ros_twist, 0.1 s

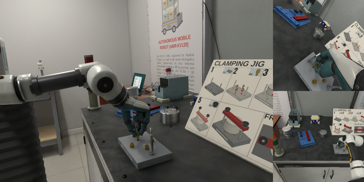R 474 -570 34, 8 -3 -100, 96 27 7, 4, tips 14 37 124, 24 56 125, 6 55 126, -11 43 56, -22 41 51. Base. Camera 221 -1089 282, 44 88 -19, 89 -46 -6

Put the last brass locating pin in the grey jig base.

twist: {linear: {x: -0.004, y: 0.000, z: -0.019}, angular: {x: 0.00, y: 0.00, z: 0.00}}
gripper: {position: 0.000}
thumb: {thumb_x: 0.000, thumb_y: 0.000, thumb_z: 0.000}
index: {index_x: 0.000, index_y: 0.000, index_z: 0.000}
middle: {middle_x: 0.000, middle_y: 0.000, middle_z: 0.000}
ring: {ring_x: 0.000, ring_y: 0.000, ring_z: 0.000}
little: {little_x: 0.000, little_y: 0.000, little_z: 0.000}
cmd_vel: {linear: {x: 0.000, y: 0.000}, angular: {z: 0.00}}
